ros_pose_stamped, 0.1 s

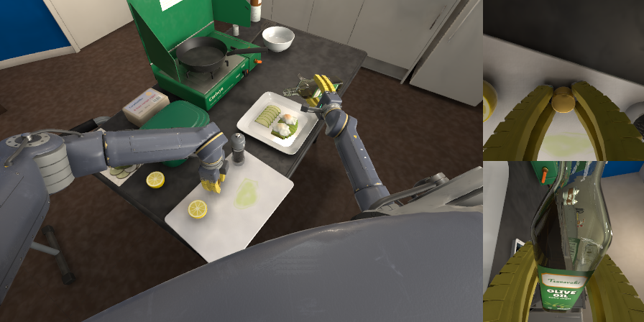R 664 -598 119, 97 -22 -8, 3 -26 97, 59. L 464 -98 15, 0 0 -100, 78 -63 0, 24. Camera 85 -28 732, 50 -22 -84, -40 -92 0
right_pose: {position: {x: 0.6638, y: -0.5984, z: 0.1186}, orientation: {x: 0.627, y: 0.385, z: 0.484, w: 0.473}}
right_gripper: {position: 0.0595}
left_pose: {position: {x: 0.4640, y: -0.0980, z: 0.0151}, orientation: {x: -0.902, y: -0.431, z: 0.000, w: 0.000}}
left_gripper: {position: 0.0240}

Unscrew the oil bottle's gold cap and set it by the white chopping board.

right_pose: {position: {x: 0.6636, y: -0.5983, z: 0.1201}, orientation: {x: 0.626, y: 0.386, z: 0.483, w: 0.475}}
right_gripper: {position: 0.0491}
left_pose: {position: {x: 0.4638, y: -0.0979, z: 0.0151}, orientation: {x: -0.903, y: -0.430, z: 0.000, w: 0.000}}
left_gripper: {position: 0.0404}
